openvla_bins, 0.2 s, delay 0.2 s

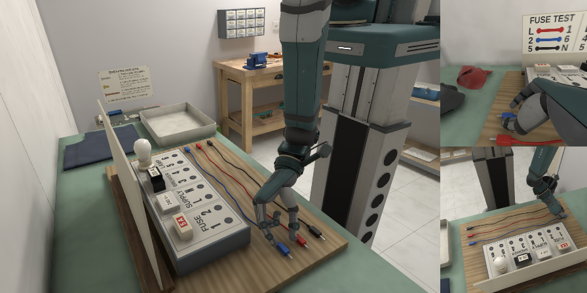R 124 180 525, 21 95 -24, -97 16 -20, 14, tips 15 27 124, 15 67 126, 6 44 74. Camera 461, -5 -88 -47

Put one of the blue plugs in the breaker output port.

128 131 130 128 128 128 37 128 128 128 128 128 128 128 128 128
